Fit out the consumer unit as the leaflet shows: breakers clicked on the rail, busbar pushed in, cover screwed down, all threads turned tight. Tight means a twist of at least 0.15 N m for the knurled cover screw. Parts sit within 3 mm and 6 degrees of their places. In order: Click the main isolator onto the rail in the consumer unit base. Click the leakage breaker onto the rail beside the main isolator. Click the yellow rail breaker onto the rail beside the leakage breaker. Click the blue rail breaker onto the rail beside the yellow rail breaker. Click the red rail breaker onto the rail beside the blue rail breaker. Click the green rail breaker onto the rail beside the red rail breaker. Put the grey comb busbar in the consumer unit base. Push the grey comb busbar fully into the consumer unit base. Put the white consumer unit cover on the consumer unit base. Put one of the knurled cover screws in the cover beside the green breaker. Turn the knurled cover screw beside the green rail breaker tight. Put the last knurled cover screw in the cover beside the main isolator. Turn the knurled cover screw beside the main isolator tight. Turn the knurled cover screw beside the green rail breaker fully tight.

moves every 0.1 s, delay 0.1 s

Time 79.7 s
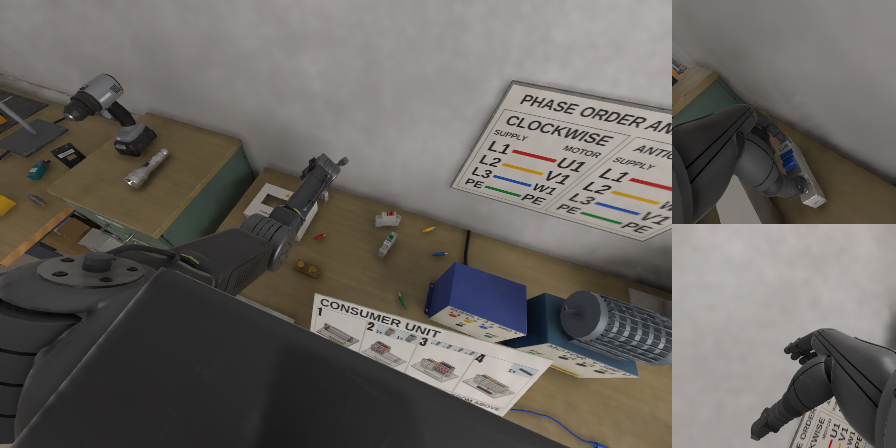C558 R624506289485493599598515516081t513490603i518589604m503589605r489590602l476588586e620562194 L484668400515598514568500427032t512491604i512429605m505464562r491466555l482467550e464606308 E522558

L499501499t500501500i500505500
Li500505500
Lt501500500i500501500
Lt501491499i501507499m500500499r500500499l500500499
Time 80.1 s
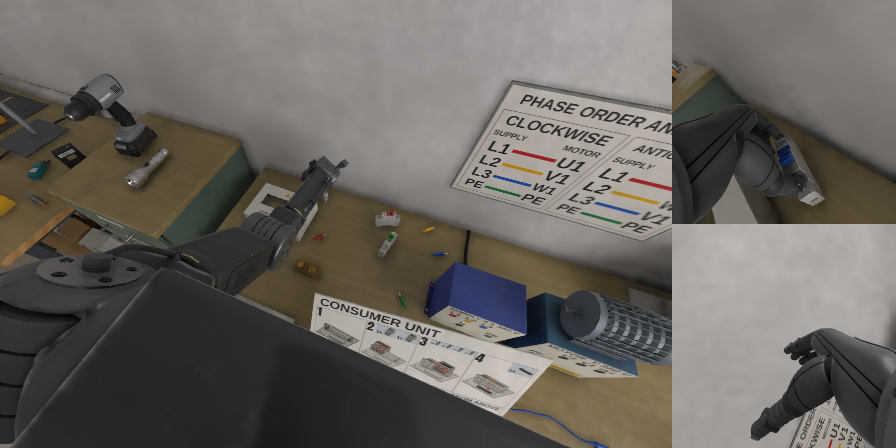C558 R624505289484493599598515516081t513490603i518589604m503589605r489590602l476588586e620563195 L484669400515598514569500427029t512490604i512434605m505464562r491466555l482467550e465606308 E522558

Lt501482498i502514498m500500497r500500497l500500498
Lt501478496i502520495l501500498
Lm500500497l501499498
Lt502478496i503522495m500500497r500500498l501499498
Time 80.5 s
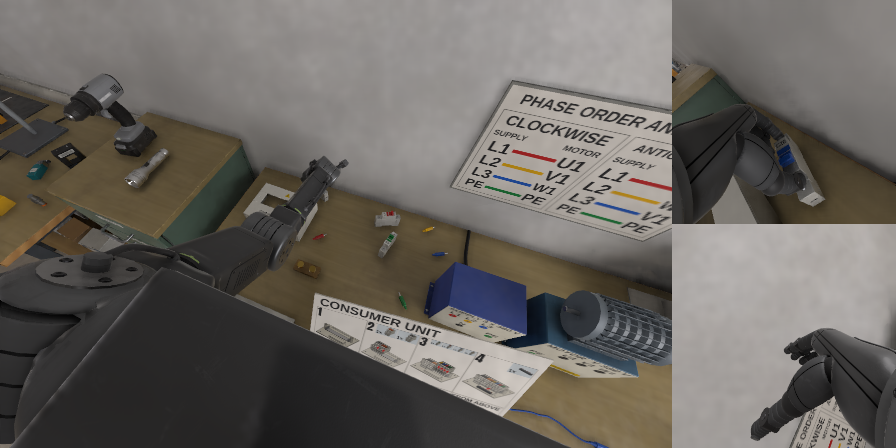C558 R624506289484493599598515516081t513490603i518589604m503589605r489590602l476588586e620563195 L484669400515598514569500427025t513487604i513435605m505463560r491466553l482467548e465606308 E522558

Lr500500498
L498497499m500500497r500500498l500500498
L498488498501500500500
L498475496502501500500m500500497r500500498l500500498
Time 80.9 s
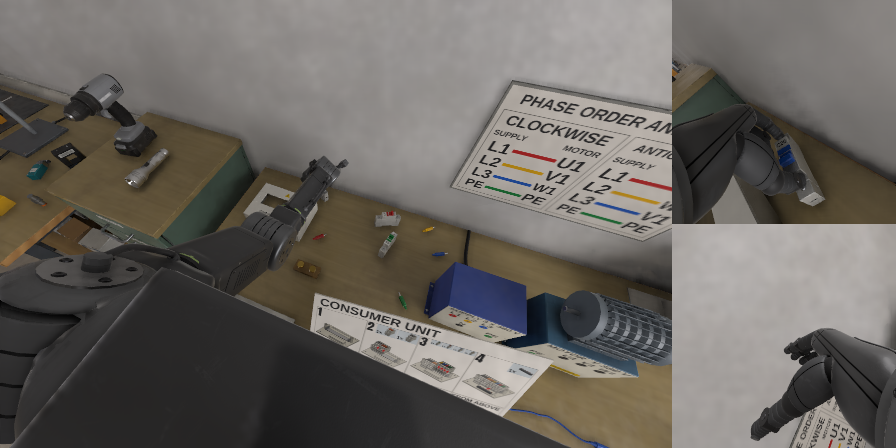C558 R624506289484493599598515516081t513490603i518589604m503589605r489590602l476588586e620563195 L484669400515598514568500427025t513487604i514435605m505463557r492466551l482466546e465606308 E522558

L496461487505505502500
L493451475509510504500
L492445465512513505500t502478495m500499499r500499498l500499498
L491443459513516506500e460527456
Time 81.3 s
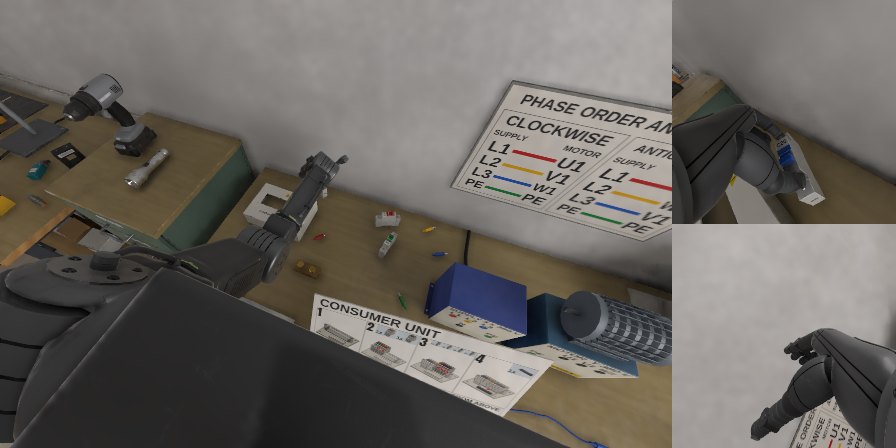C558 R624506289484493599598515516081t513490603i518589604m503589605r489590602l476588586e620563194 L483659397514597518565504424025t513487604i514435605m505463554r492466549l482466544e460612302 E522558

L490449453513519507500e454522456
L489459447512522508500e448517454
L488479442510524509500e444512450
L488498441507525509500t503478495m500500499r500499499e443505450
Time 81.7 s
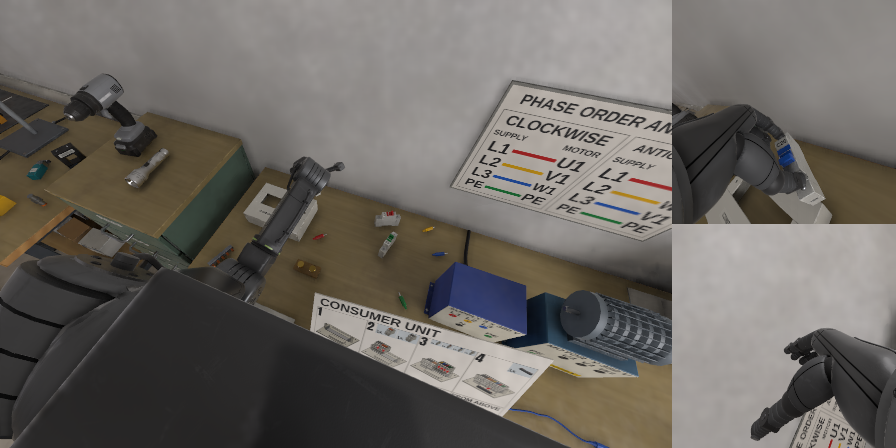C558 R624505289484493599598515517081t513490603i518589604m503589605r489590602l476588586e620562195 L480643384512595529549520415025t513487604i514435605m505462553r492465547l482465543e446620288 E522558

L490510447504522508500e449500456
L492514458502518506500
L495511473501512504500
hold
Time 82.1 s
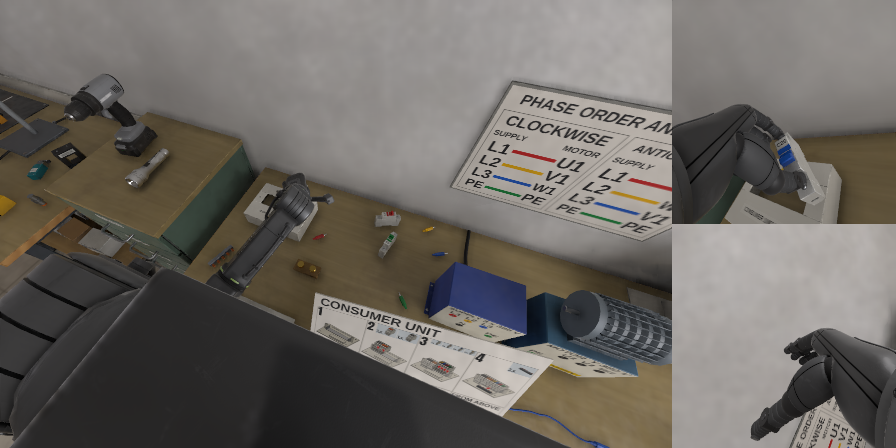C558 R624506289484493598598514517081t513490603i518589604m503589605r489590602l476588586e621563195 L477643368511594533526529408025t514487604i514435605m505462552r492464547l482465543e431621274 E522558

L498502494
hold
hold
hold
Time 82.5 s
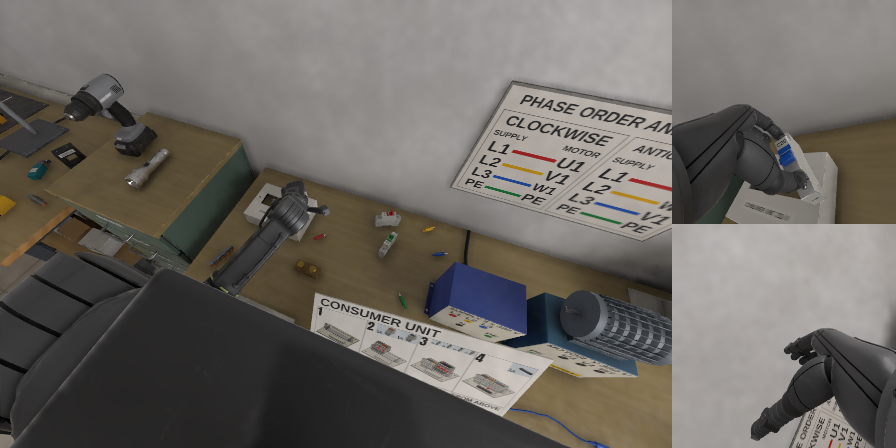C558 R624506289484493599598515516081t513490603i518589604m503589605r489590602l476588586e620562195 L476645364511594532519530407025t514487604i514435605m505462552r492464547l482465543e427620271 E522558

B499500500
B493500500
B481500500
B467500500
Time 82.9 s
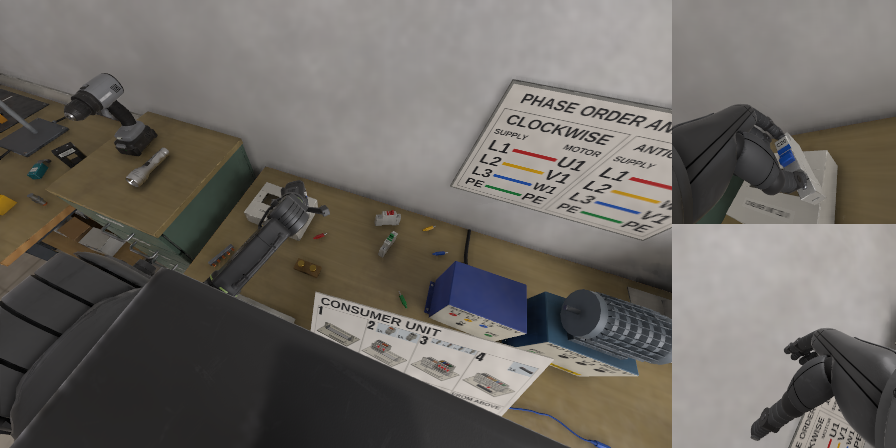C558 R624506289484493599598515516081t513490603i518589604m503589605r489590602l476588586e620562194 L476645363511594532519529406025t514487604i514435605m505462552r492464547l482465543e426620270 E522558

B455500500
B446500499
B440500499
B438500499
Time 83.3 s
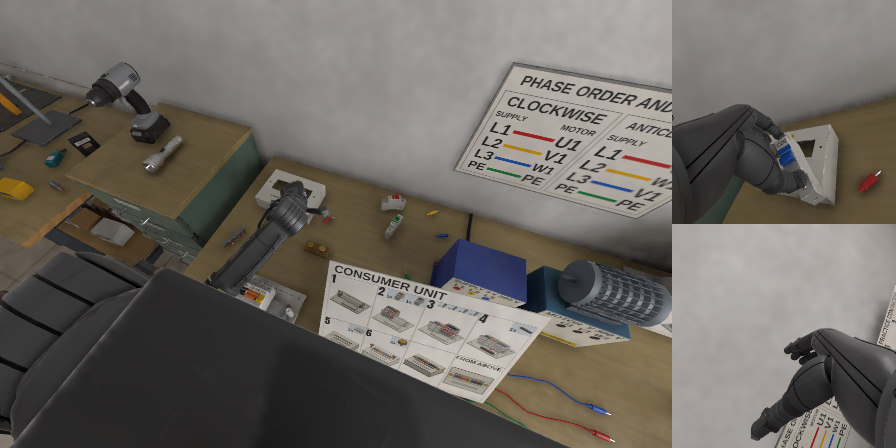C558 R624505288484492598598514517081t513490603i518589604m503589605r489590602l476588586e622563198 L476645363511594532520530407025t514487604i514435605m505462552r492464547l482465543e427620273 E522558

B439500500
B444500500
B452500500
B463500500
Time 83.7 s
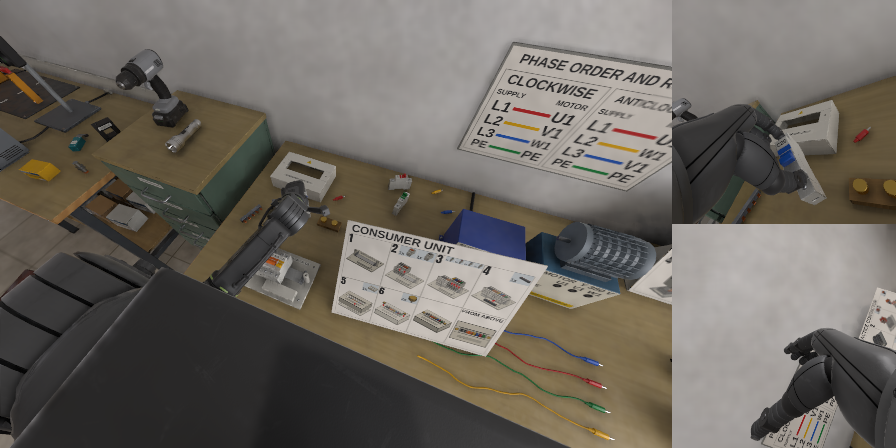C558 R624505290484493599598514516081t513490603i518589604m503589605r489590602l476588586e622562198 L477645365511594532520530407025t514487604i514435605m505462552r492464547l482465543e428621274 E522558

B476500500
hold
hold
hold
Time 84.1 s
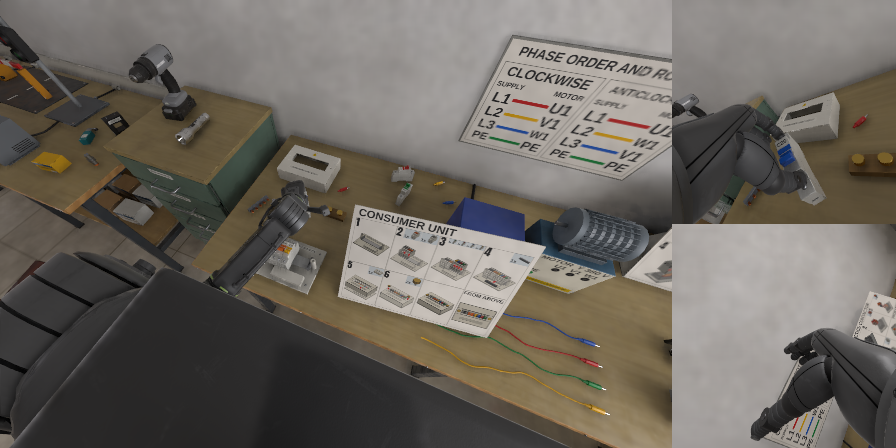C557 R625505290485492598598514516081t513490603i518589604m503589605r489590602l476588586e621562197 L477644365511594533520530407025t514487604i514435605m505462552r492464547l482465543e428621273 E522558

hold
hold
hold
hold
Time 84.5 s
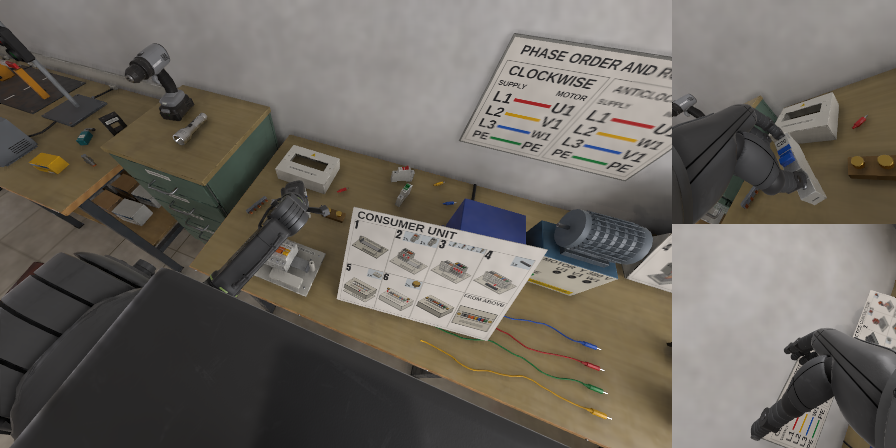C558 R624506289484493599598515516081t513490603i518589604m503589605r489590602l476588586e620563195 L476645364511594532520530407025t514487604i514435605m505462552r492464547l482465543e427620270 E522558

hold
hold
L497500489499505501500
L494499475498511503500
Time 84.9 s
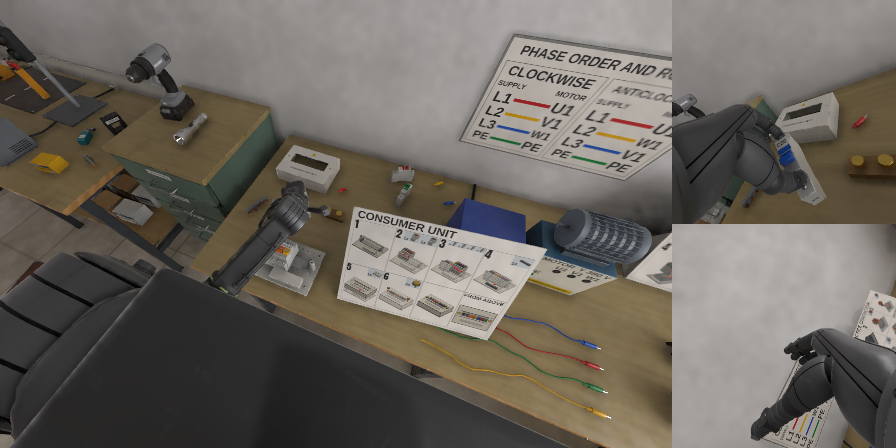C558 R624506290484493599598515516081t513490603i518589604m503589605r489590602l476588586e620562195 L476645364511594532519530406025t514487604i514435605m505462552r492464547l482465543e427620271 E522558

L490498458496519504500
R497498497 L487498447493525504500
L486499440488530502500e430458489
L486500438483532500500
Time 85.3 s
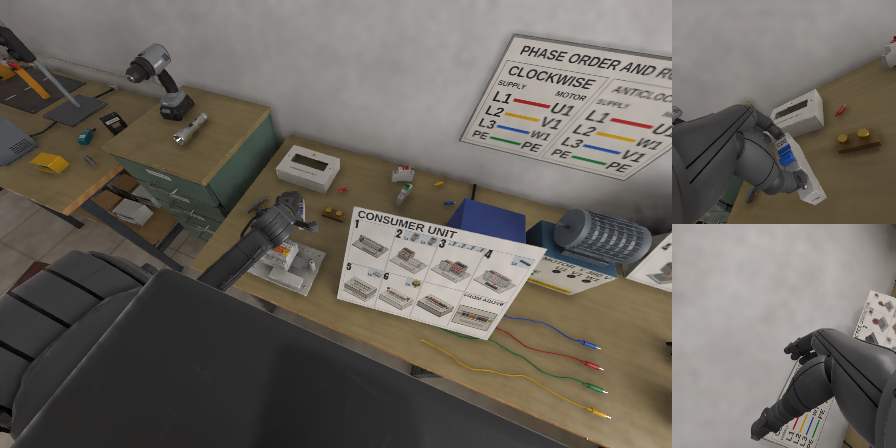C558 R624505289484493598598514517081t513490603i518589604m503589605r489590602l476588586e620563195 L473645352512596525499526403025t514487604i514435605m505462552r492464547l482465543e416616266 E522558

L488504442480531498500
L489510450480527497500
L493520464484520497500
L495529478489512498500t503478495i501522494
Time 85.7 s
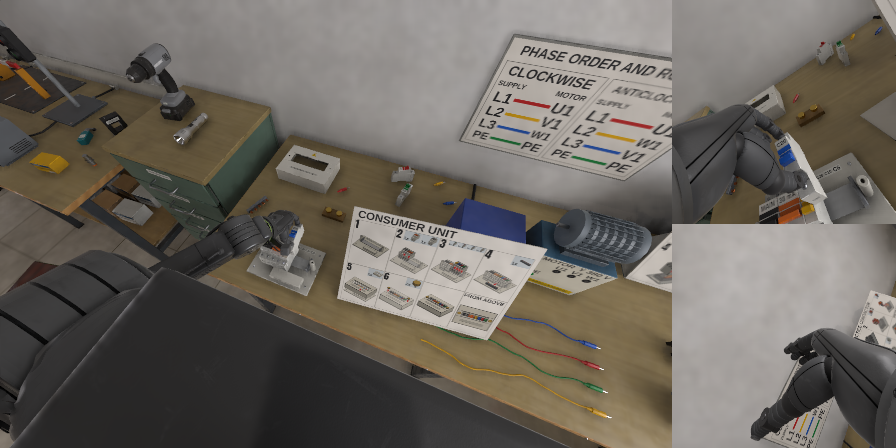C558 R624505289484493599598514517081t513490603i518589604m503589605r489590602l476588586e621562195 L470647334518598502469507405025t514487604i514435605m505462552r492464547l482465543e396601266 E522558

L497534488494506499500
L498533494
L499523497i502521495
hold
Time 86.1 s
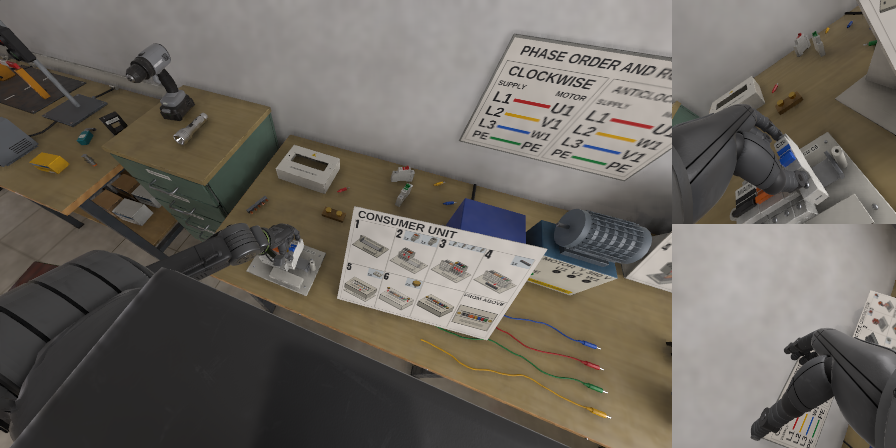C558 R624505289484493599598515516081t513490603i518589604m503589605r489590602l476588586e621562195 L469658330519598493462501408025t516487605i512436605m505462552r492464547l482465543e393598266 E522558

hold
Lt499478495
hold
hold
